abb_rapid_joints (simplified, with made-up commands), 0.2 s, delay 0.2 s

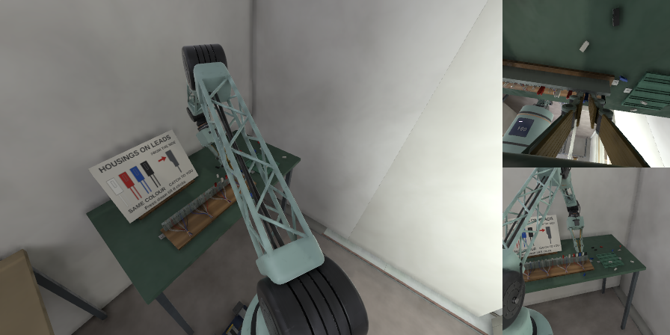R joints 27 63 71 -16 83 -19, 680 -426 105, -64 2 -77, -1 -100 -2, 14. Torso joints 181. Camera 35 145 820, 49 -58 -65, -76 -64 0
MoveAbsJ [26.5,63.3,71.1,-15.7,83.0,-19.3], v10, fine, tool0;
g_MoveTo 13.9;
Set_torso [181.0];

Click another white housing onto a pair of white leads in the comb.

MoveAbsJ [30.1,61.3,70.7,-12.9,82.7,-11.3], v150, fine, tool0;
g_MoveTo 19.0;
